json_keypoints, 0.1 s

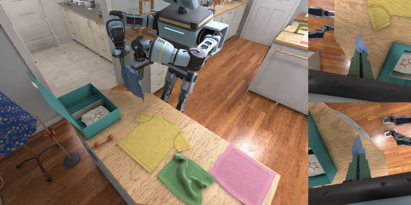R 484 -146 258, 0 0 -100, -100 4 0, 4. L 497 57 260, -1 0 -100, 100 -5 -1, 3. Base. Camera 1031 665 818, -52 -49 -70, -68 73 0
{"right": {"points": [484.6, -145.6, 378.3, 495.8, -146.3, 258.3, 472.3, -145.3, 258.4]}, "left": {"points": [498.1, 57.1, 380.1, 509.1, 56.3, 260.1, 485.7, 57.5, 260.2]}, "base": [0.0, 0.0, 0.000]}

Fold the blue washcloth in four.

{"right": {"points": [493.6, -145.7, 360.6, 504.8, -146.7, 240.6, 481.5, -145.7, 240.7]}, "left": {"points": [506.3, 56.9, 362.1, 517.9, 56.6, 242.0, 493.4, 57.9, 242.1]}, "base": [0.0, -0.2, 0.000]}
